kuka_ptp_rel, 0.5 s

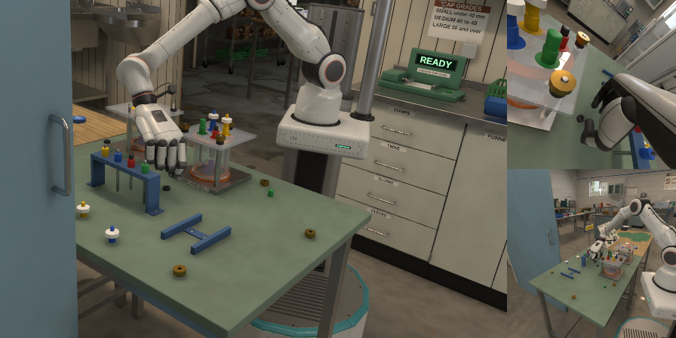R joints 51 46 84 16 79 -150, 514 -362 49, 0 0 -100, 57 82 0, 16, tips 24 40 155, 24 93 156, 8 61 105, -14 57 94, -30 55 85. Torso joints 540. Base. Camera 1745 92 611, -92 -16 -37, -21 97 11

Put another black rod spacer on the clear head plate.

PTP_REL {A1 0.00, A2 2.07, A3 -0.34, A4 1.10, A5 -1.66, A6 -0.63}
GRIP(16.1)
